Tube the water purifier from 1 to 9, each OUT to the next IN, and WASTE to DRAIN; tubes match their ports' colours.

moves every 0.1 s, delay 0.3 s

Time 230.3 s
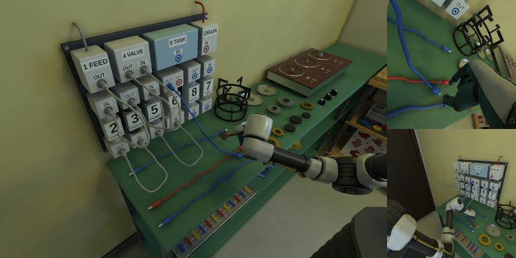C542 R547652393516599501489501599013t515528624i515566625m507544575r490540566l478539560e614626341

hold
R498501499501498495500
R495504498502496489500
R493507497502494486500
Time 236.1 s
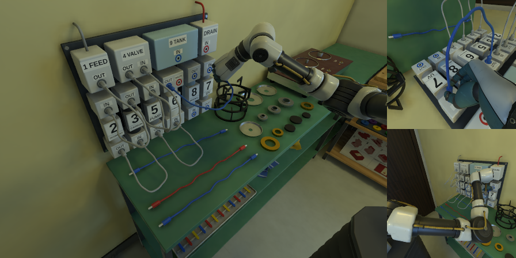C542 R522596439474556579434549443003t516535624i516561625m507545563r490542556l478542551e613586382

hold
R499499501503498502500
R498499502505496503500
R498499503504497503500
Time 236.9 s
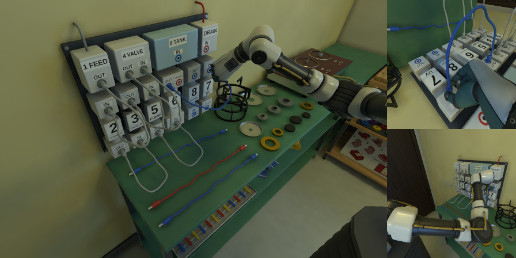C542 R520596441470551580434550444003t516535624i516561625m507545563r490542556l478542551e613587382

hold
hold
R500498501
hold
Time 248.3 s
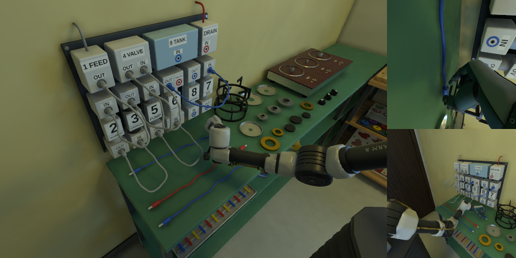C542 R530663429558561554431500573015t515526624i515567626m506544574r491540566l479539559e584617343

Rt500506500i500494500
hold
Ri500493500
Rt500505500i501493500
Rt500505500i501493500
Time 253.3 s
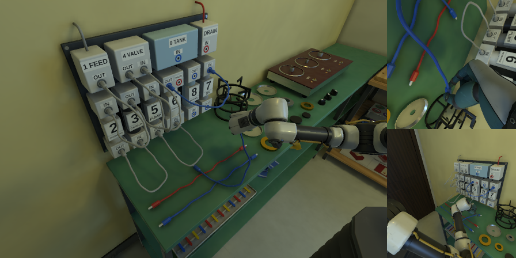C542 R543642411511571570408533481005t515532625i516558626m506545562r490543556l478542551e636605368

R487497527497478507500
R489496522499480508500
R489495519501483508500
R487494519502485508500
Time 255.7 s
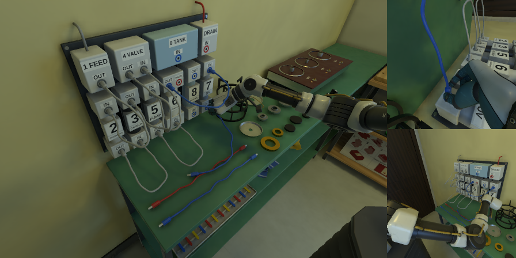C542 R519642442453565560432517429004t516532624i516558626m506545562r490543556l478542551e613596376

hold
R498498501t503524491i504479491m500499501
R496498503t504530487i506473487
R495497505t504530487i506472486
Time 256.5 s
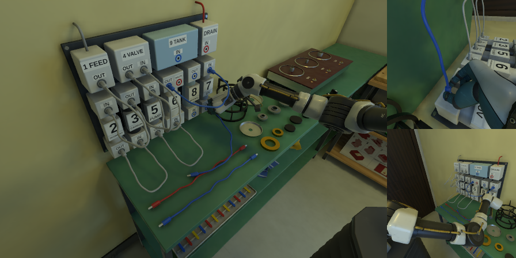C542 R517642443453565560432517429003t518533624i516557626m506544563r490543556l478542551e610596376

hold
R500498500t500516495i503485494
R502499498501501501500t500501500i500499500m500499501
R504499495501504501500t500498500i499502500
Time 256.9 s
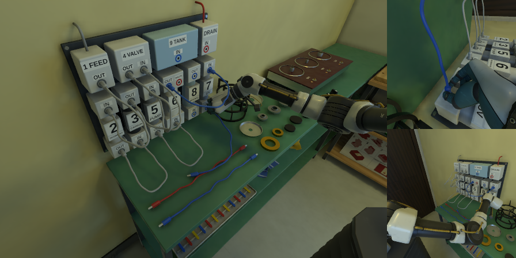C542 R517642443453565560432517428003t518533624i516557626m506545562r490543556l478542551e609596376

R507498491501506501500t500496500i499504500
R509497488502507501500t500494499i499507499m500500502r500499502l500499501
R510497486502507501500t498495500i499507499m500499505r500498504l501498505
R507498490t498499500i500504500m500499504r500499503l500499503
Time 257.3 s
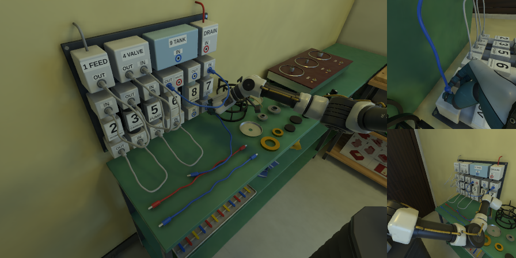C542 R519642442456564563429517432007t518530625i515560626m506545563r490543556l478542551e615597376

R503498495500502500500m500498505r500499506l501499505
Rt499502500i500499500m500498504r500499505l501499504
Rm500499504
Rr500500502l500500502
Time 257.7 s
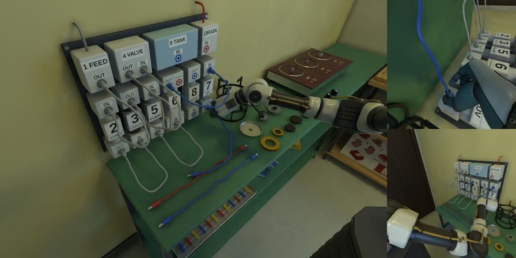C542 R522642439459563566425518437014t516527624i515567625m506543568r490541560l478540555e622598376

Rm500501502r500500502l500500501
hold
R500498498
Rm500501501
R500498498m500501501
Rm500501501
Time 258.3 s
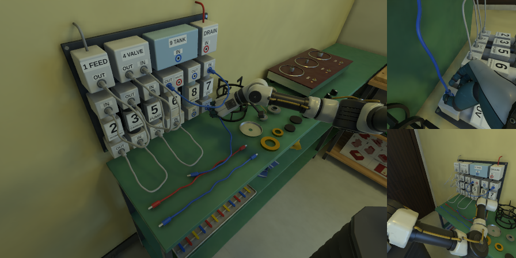C542 R522642439459563566424517437011t516528624i515566625m507542573r490540566l479539559e622598375

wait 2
R501499499t499505500i500495500
R502499500
Rt500505500i501495500
R500498500t500504500i501495500
Rt500504500i500495500
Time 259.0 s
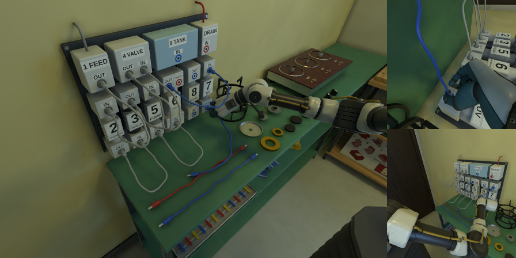C542 R522642439459563566424517437007t515531624i515562626m507543574r490540566l479539559e622598375

R499498500t500504500i500495500
R498498501t500505500i500495500
R496497502t500505500i501494500
R495496505t500505500i501494499
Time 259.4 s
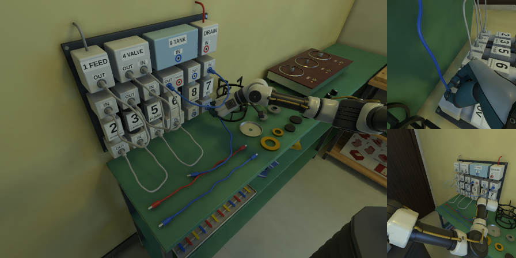C542 R522642439459563566424517437000t515536624i516557626m507544574r490540566l479539559e621598375

R494495507i501497499
R492495509t499514495i502485495m500500499r500500499l500500499
R490495511t497509497i501488497m500500498r500500498
R490495511l500500498
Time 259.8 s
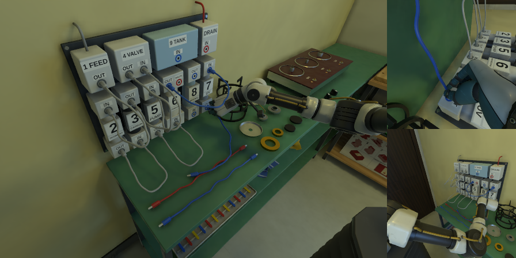C542 R521642440460564566424517437000t519539625i516555626m507544574r490540566l479539559e618598375

R491496513i502490497m500500498r500500498
R493498510
hold
R494499509t493510497
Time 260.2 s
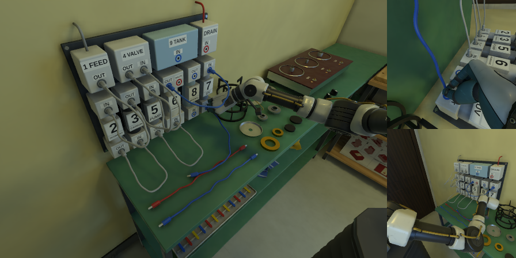C542 R519641441460564565425517436000t522539625i517551626m507544572r490540564l478539557e614598375

hold
hold
R497500506t493508497i501493497
R499501503t492500499i499501500m500500501r500500501l501500501
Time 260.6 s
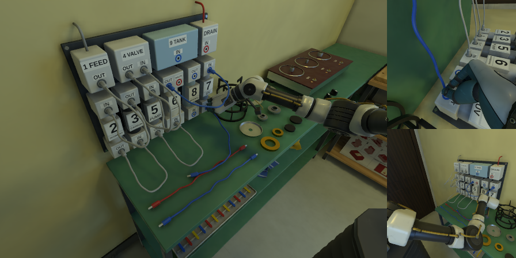C542 R519641442460564565425517436000t523539625i517552626m507544571r490540563l478539557e613598375

R502502499t492492499i498511500m500500503r500500502l500500502
R504502496t492490500i497517501l500500502
R504501495t495490500i498515499r500500502
R503496493t499494500
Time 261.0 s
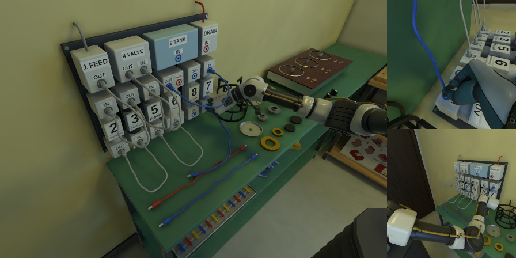C542 R519641441459563566424517437000t519537625i517553626m507544572r490540564l479539558e616598375

R504487490t500498500i500501499
R505481488i500499500
R505478488
R505479487
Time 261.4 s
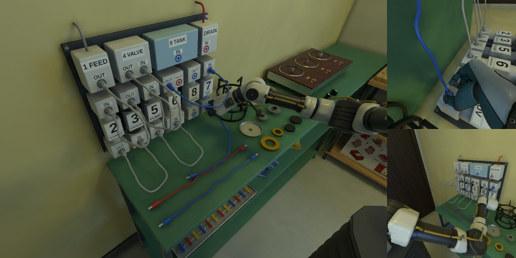C542 R520641440460563566424517437013t515528624i515567625m507544574r490540566l478539559e619598375

R505486483501498501500
R505497477501496501500
R503515471501493501500
R501531466502491501500
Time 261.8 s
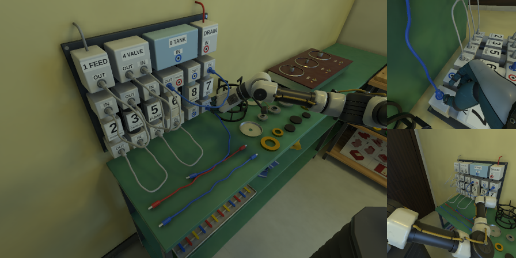C542 R522634435459563566424518437012t515528625i515566625m507544574r490540566l478539559e626593378

R498540459502488502500
R496540452501486502500
R493532445500484502500
R491522439500483501500
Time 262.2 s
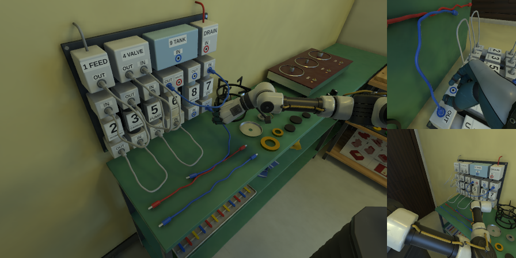C542 R523644421450560562433518428012t515528625i515566625m507544574r490540566l478539559e633596375

R489509436499481501500
R488501436497479500500
R484492440495478498500
R480486448494477495500
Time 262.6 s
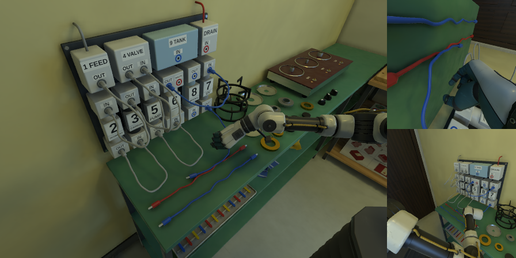C542 R520654400437559551448517416012t515528625i515566625m507544574r490540566l478539559e634604369

R474482464492477493500
R471481479491478491500
R470487487490480492500
R473497490490482493500
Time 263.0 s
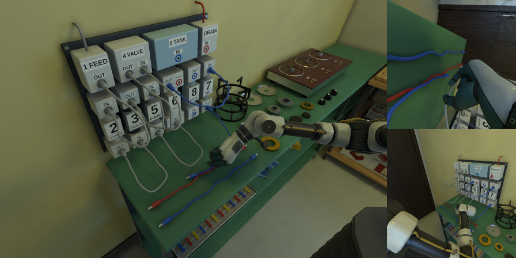C542 R514651377427564526476513404012t515528625i515566625m507544574r490540566l478539559e630610364

R483511492493489496500
R493518495
R500515498500499499500
hold
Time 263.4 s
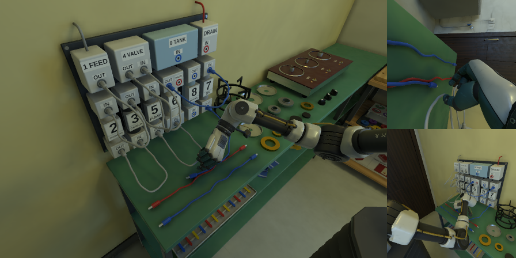C542 R502650370431573497505500400012t515528625i515566625m507544574r490540566l478539559e602612360

hold
R501499499
hold
hold
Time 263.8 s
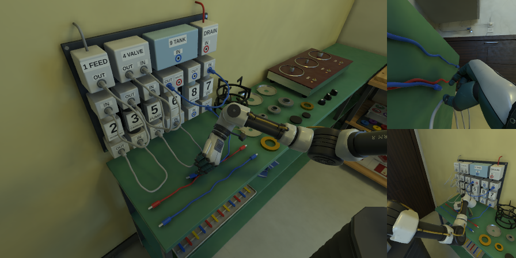C542 R502654370432573496506500400012t515528625i515566625m507544574r490540566l478539559e600613358

hold
R501498500
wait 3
R496498497
R493498495500499500500
R494498494
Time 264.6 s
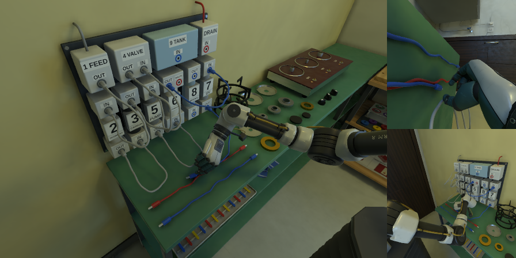C542 R502654370432573496506500400012t515528625i515566625m507544574r490540566l478539559e600613358

hold
hold
hold
R502506500500499506500t500498500i500502500
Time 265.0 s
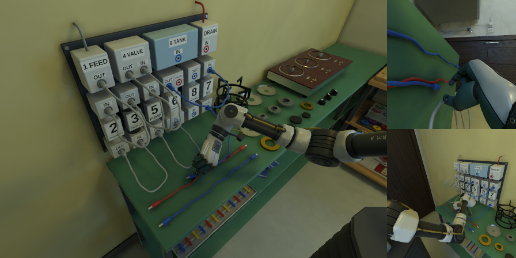C542 R500654368432573495506500400012t515528625i515566625m507544574r490540566l478539559e597613357

R502513499500499512500
R502517499500500512500
R501515499500500508500
R500510503500500504500
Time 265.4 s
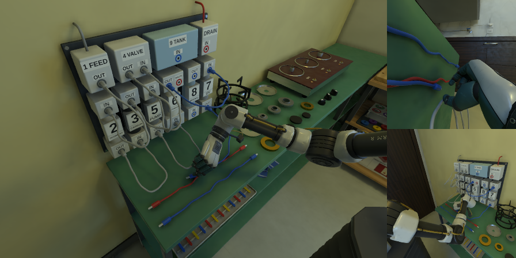C542 R500657369427568494507500400014t515526625i515567625m507544574r490540566l478539559e599614357

R500504507
R499499511
R500498513
R500499509
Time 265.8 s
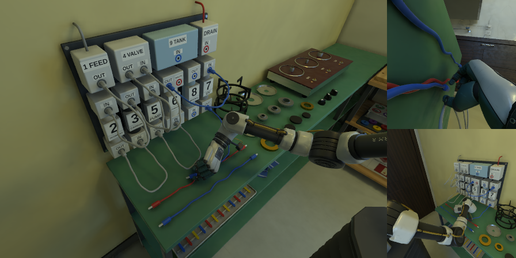C542 R500661370422562494507500400015t515526625i515568625m507544574r490540566l478539559e600615356

R500501503
R500502498
R501503496500500500500
R501502496i500499500
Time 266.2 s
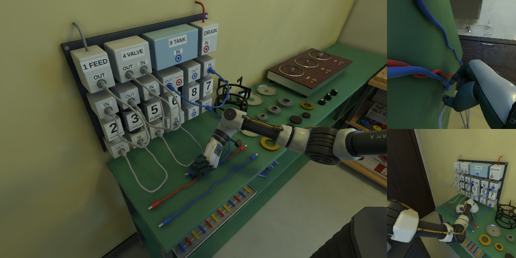C542 R499662374422562494507500400015t515526625i515568625m507544574r490540566l478539559e597612358

hold
hold
hold
hold
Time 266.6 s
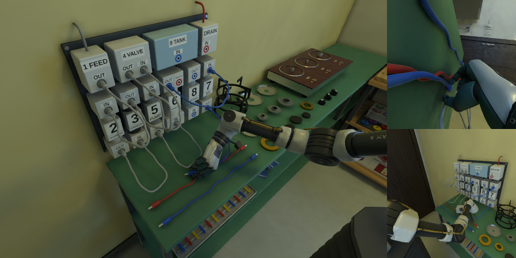C542 R499663373422562494507500400015t515526625i515568625m507544574r490540566l478539559e597613357

Rt500505500i500495500
hold
R501499498t500505500i500495500
Rt500505500i501495500
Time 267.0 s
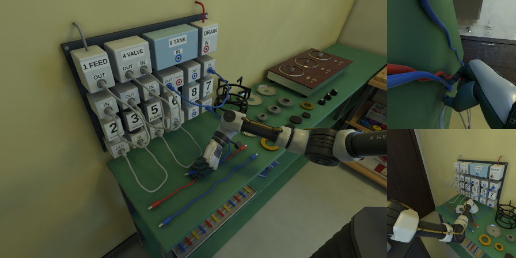C542 R499663373422562494507500400013t515527625i515567625m507544574r490540566l478539559e597613357

Rt500504500i501495500
Rt500505500i500499500
Rt500505498i501493498
Rt501511496i502487496m500500497r500500498l501500498
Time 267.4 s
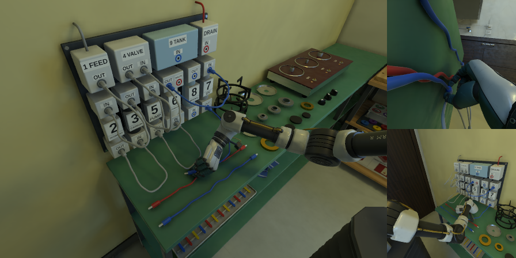C542 R499663373422562494507500400005t515533625i516562626m507544574r490540566l478539559e597613357

Rt502516494i503482494r500500497
Rt501515495m500500497l501500497
Rm500500497r500500497
Rm500500497r500500497l500500498
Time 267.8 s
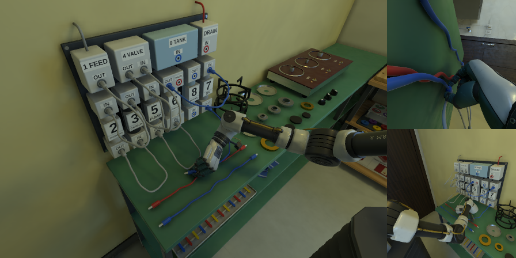C542 R499664373422562494507500400003t515535624i516560626m507544572r490540564l479539558e597613357

Rm500500497l500500498
Rm500500497r500500497l500500498
hold
Rm500500497r500500497l500501498
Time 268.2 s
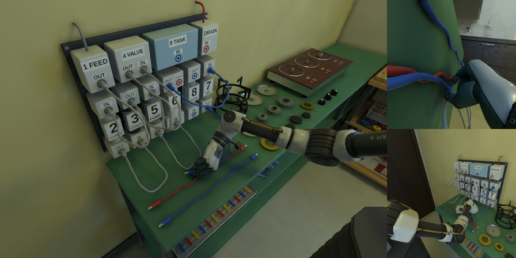C542 R499664373422562494507500400003t515534624i516560626m507544569r491540561l479539555e597613357

R500490499
R501478499m500500497r499501498l500501498
R503466498499501502500
R507460495498502505500
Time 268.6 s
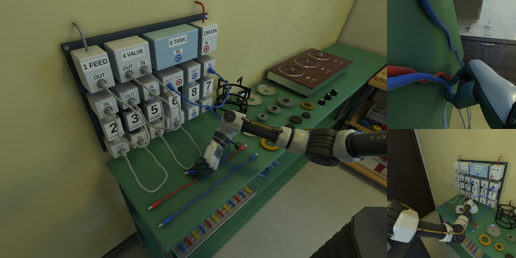C542 R499663373422562494507500400003t515534624i516560626m507544565r491540558l479540553e597613357

R518465493493507508500m500501499r500502499l500501499
R529475493488513511500
R532484510485519508500
R527488535485524501500
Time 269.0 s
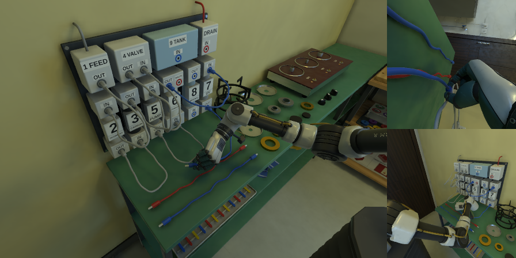C542 R501650372419559495505498400003t515535624i516560626m507544563r490541557l478541552e604612361

R517488554486528497500
R509489561487529497500
R503491559486530499500
R501493555486532501500
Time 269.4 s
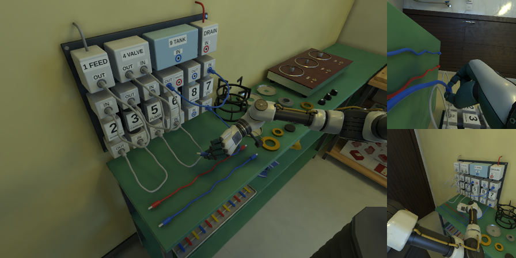C542 R513643384417555511472476407003t515535624i516560626m507545562r490542556l478542551e628600373

R500496549486531502500
R498498544487529504500
R493500540490523504500
R488501535493516503500
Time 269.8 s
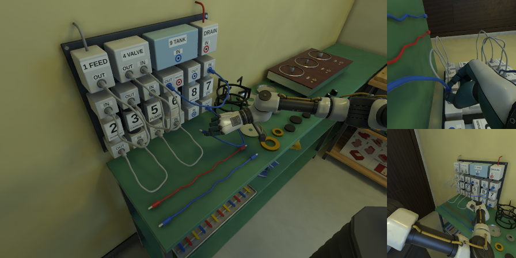C542 R513641408427560533437460433003t515535624i516560626m507545562r490542556l478542551e631594377

R485501527496509502500
R485500519
R489499510
R495498503
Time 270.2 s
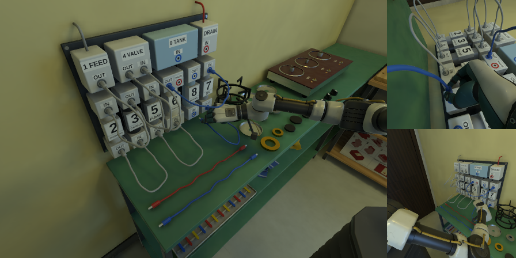C542 R510642424434562543425450456003t515535624i516560626m507545562r490542556l478542551e624599374

hold
hold
hold
hold
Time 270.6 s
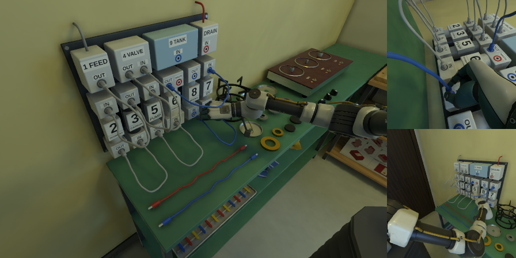C542 R506642427434562543425450456003t515535624i516560626m507545562r490542556l478542551e619601373

hold
R500498497
hold
R500497498
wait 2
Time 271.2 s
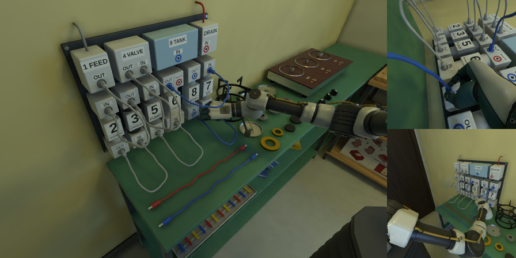C542 R507642426434561543425450456003t515535624i516560626m507545562r490542556l478542551e619601373

R500498499
R498498501500500499500
R496498504
R494498505500501499500
R495498505
hold
